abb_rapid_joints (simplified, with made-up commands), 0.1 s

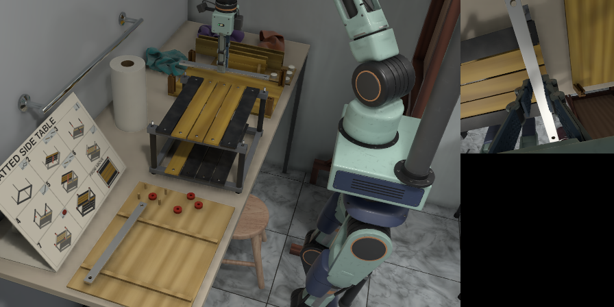R joints 38 38 8 90 -6 53 -29, 488 -289 252, -1 1 -100, 2 -100 -1, 21. Torso joints 444. Camera 135 1094 1049, 17 -76 -63, -96 -27 7
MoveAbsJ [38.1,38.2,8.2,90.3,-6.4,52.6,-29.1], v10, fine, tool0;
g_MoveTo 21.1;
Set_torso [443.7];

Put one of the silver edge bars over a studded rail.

MoveAbsJ [38.1,39.9,7.5,91.4,-6.7,49.0,-28.5], v200, fine, tool0;
g_MoveTo 15.5;
